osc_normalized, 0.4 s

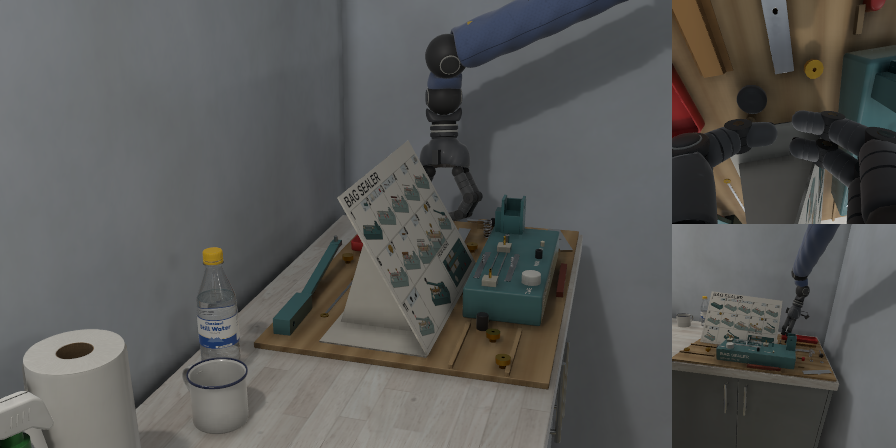R 874 -402 94, -13 18 -98, -99 -6 12, 13, tips 0 -18 158, 15 17 160, -15 17 160. Base. Camera 119 1112 657, 54 -78 -32, -83 -56 -3

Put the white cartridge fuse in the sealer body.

[0.204, 0.236, -0.136, 0.052, 0.072, 0.453, 0.83, 0.000, 0.000, 0.000, 0.000, 0.000, 0.000, 0.000, 0.000, 0.000, 0.000, -0.002, -0.001]
